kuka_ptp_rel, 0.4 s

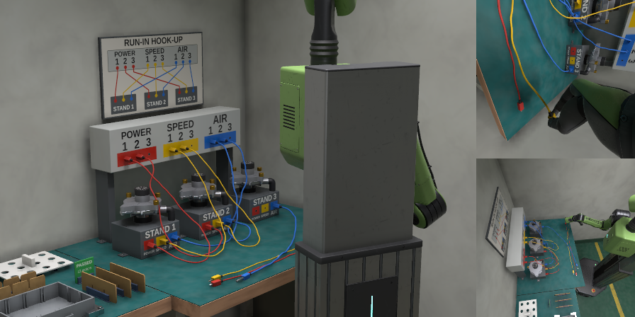R joints -5 27 122 -72 -45, 472 -357 128, 29 -76 -58, 81 52 -28, 0, tips 16 36 124, 16 57 125, 7 44 63, -10 42 56. Torso joints 714. Base. Camera -1448 896 733, 89 -40 -21, -41 -91 -1

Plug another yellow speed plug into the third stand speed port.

PTP_REL {A1 5.07, A2 -9.43, A3 -1.82, A4 -5.40, A5 -28.42}
GRIP(0.4)
SET_thumb({thumb_x -1.0, thumb_y -0.3, thumb_z -0.7})
SET_middle({middle_x 0.0, middle_y 1.0, middle_z 0.1})
